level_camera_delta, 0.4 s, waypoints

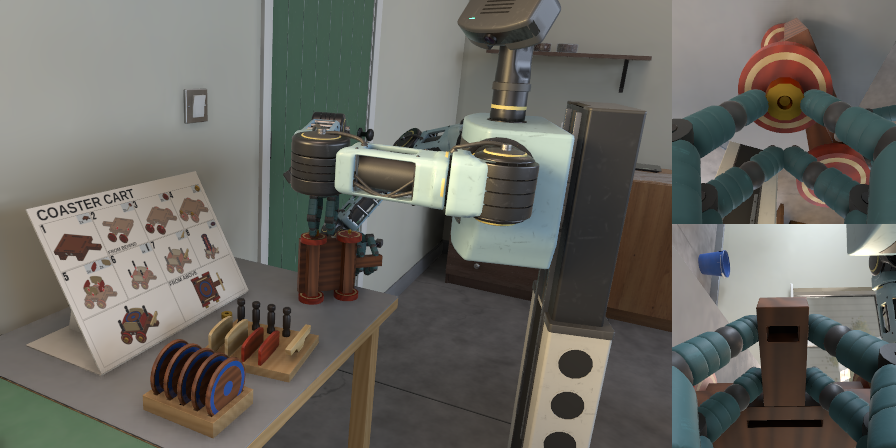R 98 457 1248, 32 0 -95, -1 -100 0, 19, tips 18 -18 130, 19 17 130, -19 18 130, -19 -18 130. L -10 363 1176, -1 100 0, 14 0 99, 17, tips 19 17 130, 19 -16 130, -19 -6 127, -19 6 127. Base. Camera 533, 2 28 96, 100 -5 0

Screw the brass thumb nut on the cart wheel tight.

R500500500500500500485t500525488i500462475m500461474r499539473 L500501498500513500512t500508500i500493500m500490501r500510501 B500500500
